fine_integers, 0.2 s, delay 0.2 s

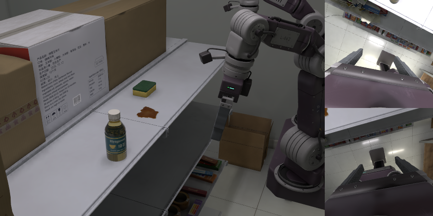R 329 -99 1502, 0 0 -100, 0 -100 0, 110. L 270 390 1490, 19 4 -98, 18 -98 0, 110. Camera 46 1231 1973, 37 -81 -45, -91 -42 0
32868,-9881,150227,31400,-18,-2,11000,26955,39040,148953,-30964,-2807,-2965,11000

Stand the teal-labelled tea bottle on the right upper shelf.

32859,-9926,150222,31412,-16,-2,11000,33696,38765,147647,-29374,-5250,-6770,11000
